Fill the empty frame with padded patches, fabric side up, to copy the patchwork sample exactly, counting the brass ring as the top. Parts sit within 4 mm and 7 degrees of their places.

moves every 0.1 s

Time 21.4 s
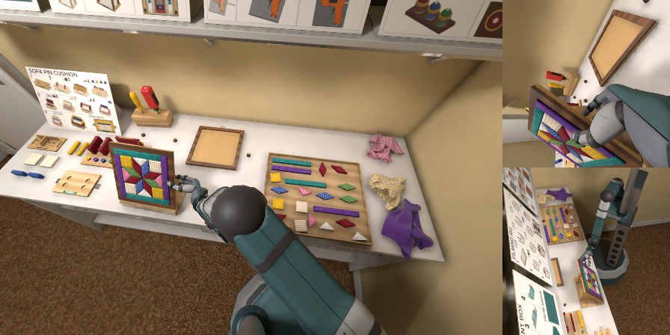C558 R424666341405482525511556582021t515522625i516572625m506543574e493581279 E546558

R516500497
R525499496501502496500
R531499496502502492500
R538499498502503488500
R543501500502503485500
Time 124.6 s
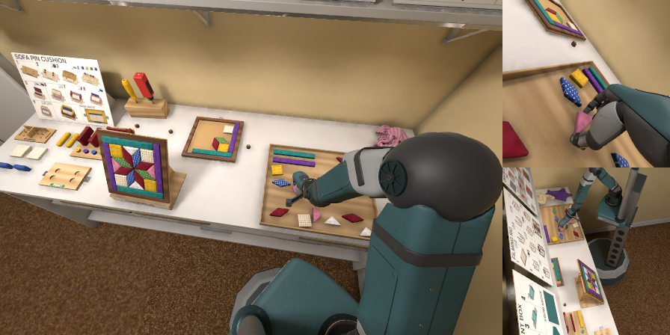C558 R544681338506600501491500600028t515518624i515577626m506544574e548546277 E546558

Rt500503500i500496500m500500499
Rm500500497
R501500500t501504499i500496499
R501500501500503502500t501505499i500495499m500500497
R502500503500506504500m500500497
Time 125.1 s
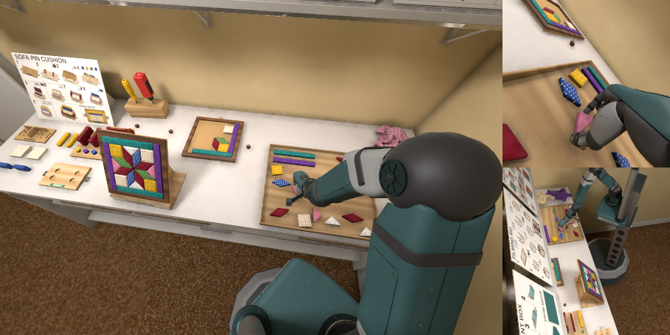C558 R544681338505600501493500600027t515518624i515576625m507544571e548546277 E546558

R503500504500507505500t500505500
R503500504500508505500m500500498
R502500503500508506500
R502500503500508505500
R502500503500507504500
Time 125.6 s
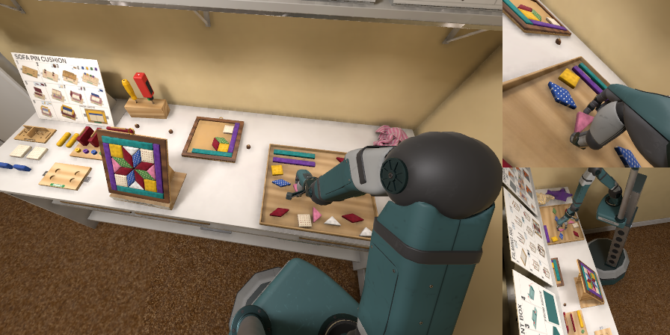C558 R545681340494600500509500600027t515518625i515576625m507544568e549547278 E546558

R502501502500505504500
R502501501500503502500
hold
hold
R500500500
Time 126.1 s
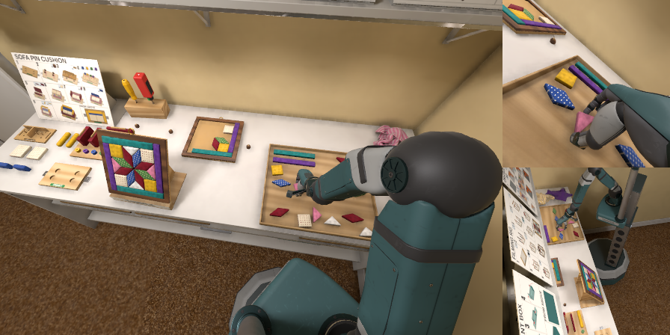C558 R546681340492600501512500599027t515518625i515576625m507544568e550547278 E546558

Rt499503500i500497500
Rt500501500i500499500
Rt500499500i500501500
Rt500497500i500503500
Rt500496500i500504500
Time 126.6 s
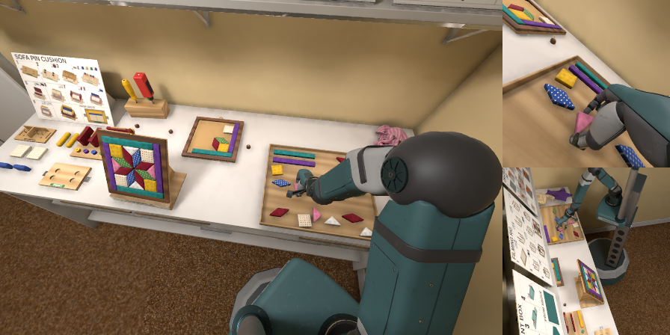C558 R546681340492600501512500599030t515516625i515578625m507544568e550547278 E546558

hold
Rm500500503
Rm500500504
Rm500500504
Rm500500503
